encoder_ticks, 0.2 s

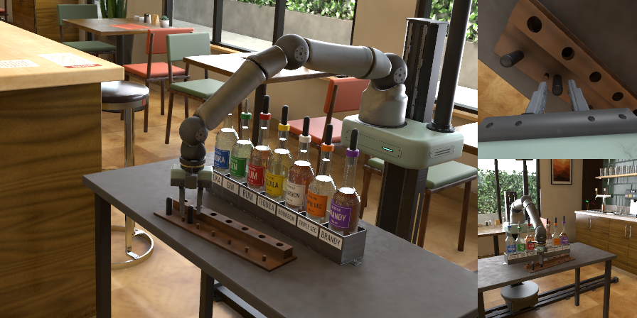R joints 9 73 5 56 -6 51 -56, 713 -80 51, 0 0 -100, -79 61 0, 34. Torso joints 589. Base. Camera 1641 1233 749, -60 -73 -32, -78 62 6
2149,2884,2100,2682,1982,2629,1407,34,589,0,0,2048

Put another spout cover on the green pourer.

2149,2883,2100,2682,1981,2629,1407,0,589,0,0,2048
